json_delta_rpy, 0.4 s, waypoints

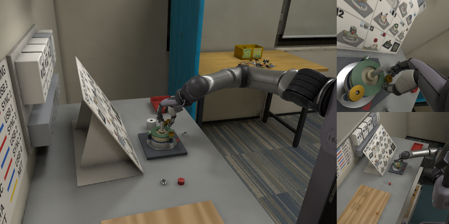R 370 -477 75, 3 -12 -99, 26 -96 13, 27, tips 12 20 104, 20 59 106, 6 59 106, -8 34 55. Base. Camera 872 263 546, -51 -74 -43, -83 56 4

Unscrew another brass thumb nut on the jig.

{"arm": {"position": {"x": 0.0, "y": -0.9, "z": -1.1}, "rotation": {"roll": -0.2, "pitch": 0.1, "yaw": -8.0}, "thumb": {"thumb_x": -0.2, "thumb_y": -0.1, "thumb_z": 0.0}, "index": {"index_x": 0.0, "index_y": 0.1, "index_z": 0.0}, "middle": {"middle_x": 0.0, "middle_y": 0.2, "middle_z": 0.1}, "ring": {"ring_x": -0.6, "ring_y": -0.2, "ring_z": 0.3}}}
